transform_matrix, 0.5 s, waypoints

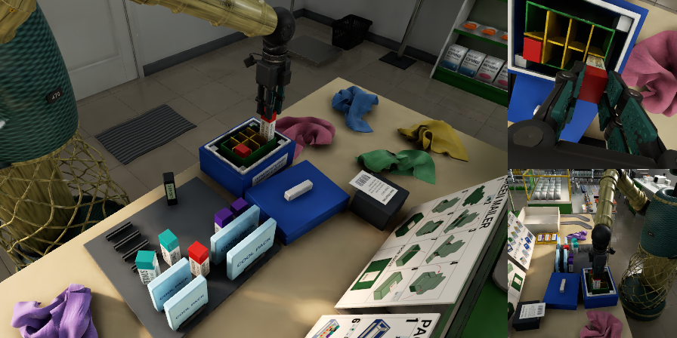R 815 129 212, 1 0 -100, 45 89 0, 27. Base. Camera 968 -676 756, -16 70 -69, 96 28 6
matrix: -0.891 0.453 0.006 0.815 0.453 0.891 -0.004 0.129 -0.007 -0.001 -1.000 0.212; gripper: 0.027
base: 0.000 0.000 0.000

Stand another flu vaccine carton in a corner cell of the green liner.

matrix: -0.892 0.453 0.007 0.814 0.453 0.892 -0.005 0.129 -0.008 -0.001 -1.000 0.151; gripper: 0.021
